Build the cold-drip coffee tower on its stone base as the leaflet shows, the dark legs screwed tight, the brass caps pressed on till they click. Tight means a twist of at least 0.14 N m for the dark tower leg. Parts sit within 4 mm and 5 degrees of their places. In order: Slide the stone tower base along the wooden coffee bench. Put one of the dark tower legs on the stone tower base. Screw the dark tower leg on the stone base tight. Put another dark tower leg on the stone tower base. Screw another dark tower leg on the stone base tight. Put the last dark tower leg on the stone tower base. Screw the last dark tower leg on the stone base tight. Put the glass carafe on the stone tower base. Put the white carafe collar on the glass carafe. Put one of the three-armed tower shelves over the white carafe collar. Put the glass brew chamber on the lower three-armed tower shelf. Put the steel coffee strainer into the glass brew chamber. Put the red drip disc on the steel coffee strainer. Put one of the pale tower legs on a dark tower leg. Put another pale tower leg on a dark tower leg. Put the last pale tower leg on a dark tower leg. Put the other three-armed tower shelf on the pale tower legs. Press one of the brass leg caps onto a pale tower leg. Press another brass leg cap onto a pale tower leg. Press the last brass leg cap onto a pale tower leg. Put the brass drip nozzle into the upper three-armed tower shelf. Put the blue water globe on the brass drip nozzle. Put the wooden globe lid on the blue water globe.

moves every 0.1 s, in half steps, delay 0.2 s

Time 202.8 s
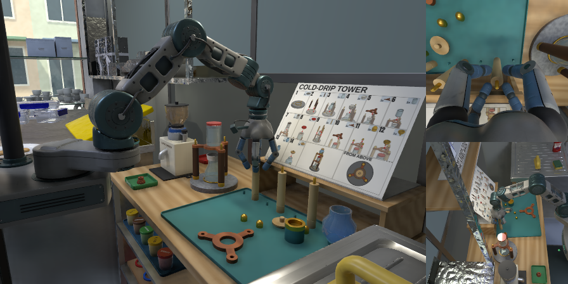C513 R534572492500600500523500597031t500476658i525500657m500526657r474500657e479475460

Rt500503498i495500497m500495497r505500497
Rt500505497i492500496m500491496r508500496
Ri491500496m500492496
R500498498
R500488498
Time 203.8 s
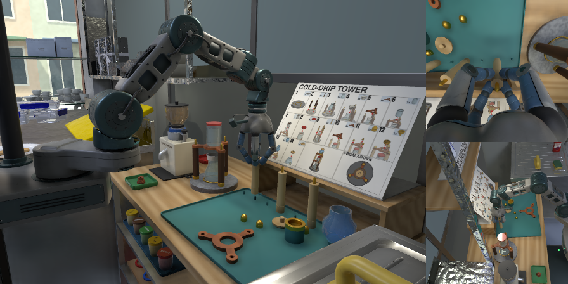C513 R532561492501600500523499597020t500481657i519500657m500520656r480500656e475470458

R423430494
R415434496
R412440505
R413442513
R414444525
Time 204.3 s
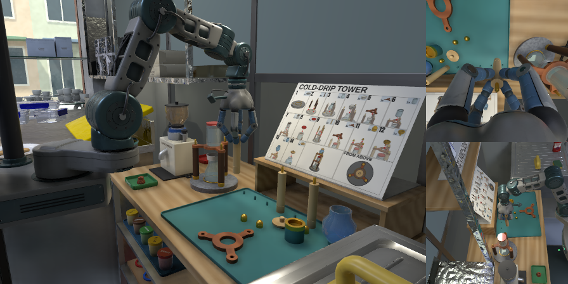C513 R513545491501600500523499597020t500481657i519500657m500520656r480500656e457459449

R417446536
R423450550
R430452563
R441458574
R450462585
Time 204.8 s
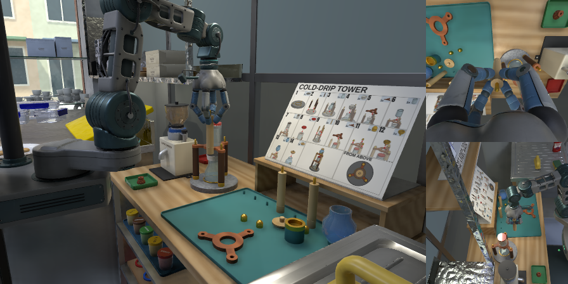C513 R492531501501600500523499597020t500481657i519500657m500520656r480500657e445455447

R461468594
R471474597e519512566
R481486592
R490496579
R496506557
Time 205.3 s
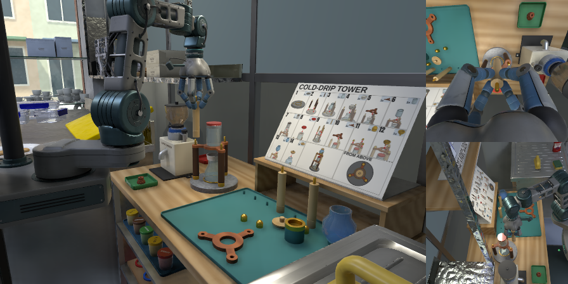C513 R482523527500600500523500597020t500481657i519500657m500520656r480500656e447457462

R497512532
R499508510
R500502502
hold
hold
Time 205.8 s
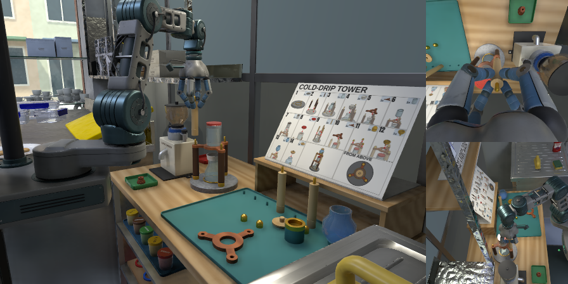C513 R481525534500600500523500597020t500481657i519500657m500520656r480500656e448458469

R502510500
R502520500
R502530498
R500536498
R500534500
R500526500
